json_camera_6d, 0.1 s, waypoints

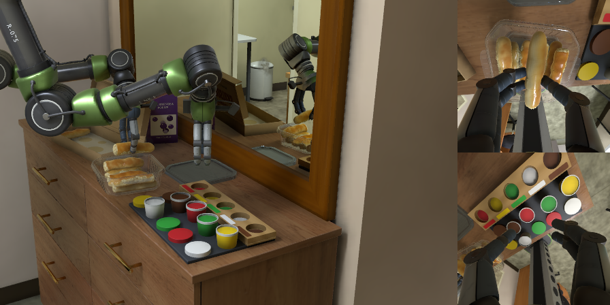R -63 2 1442, -2 94 34, 2 34 -94, 58, tips 0 -38 145, 12 37 146, -12 37 146. L -281 -19 1731, -1 96 28, 42 26 -87, 18, tips 0 18 145, 12 -18 146, -12 -17 146. Base. Camera 1588, 2 -94 -34
{"right": {"position": [-0.063, 0.002, 1.442], "rotation": [1.000, 0.010, 0.030, 0.025, 0.337, -0.941], "gripper": 0.058, "thumb": [0.000, -0.038, 0.145], "index": [0.012, 0.037, 0.146], "middle": [-0.012, 0.037, 0.146]}, "left": {"position": [-0.281, -0.019, 1.731], "rotation": [0.906, -0.116, 0.408, 0.424, 0.260, -0.867], "gripper": 0.018, "thumb": [0.000, 0.018, 0.145], "index": [0.012, -0.018, 0.146], "middle": [-0.012, -0.017, 0.146]}, "base": [0.000, 0.000, 0.000]}

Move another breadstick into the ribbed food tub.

{"right": {"position": [-0.063, 0.002, 1.443], "rotation": [1.000, 0.009, 0.030, 0.025, 0.336, -0.941], "gripper": 0.057, "thumb": [0.000, -0.038, 0.145], "index": [0.012, 0.036, 0.147], "middle": [-0.012, 0.036, 0.147]}, "left": {"position": [-0.279, -0.017, 1.723], "rotation": [0.907, -0.119, 0.404, 0.421, 0.254, -0.871], "gripper": 0.017, "thumb": [0.000, 0.017, 0.145], "index": [0.012, -0.017, 0.146], "middle": [-0.012, -0.017, 0.146]}, "base": [0.000, 0.000, 0.000]}
